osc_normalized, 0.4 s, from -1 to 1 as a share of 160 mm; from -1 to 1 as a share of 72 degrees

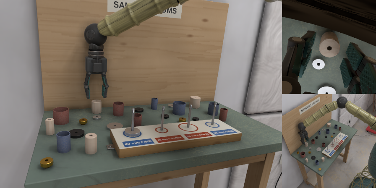R 918 -190 945, -1 0 -100, -40 -92 0, 54. Camera 198 245 1180, 69 -67 -27, -68 -73 5

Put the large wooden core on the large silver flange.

[-0.004, -0.001, -0.046, 0.000, 0.000, 0.000, 0.04]
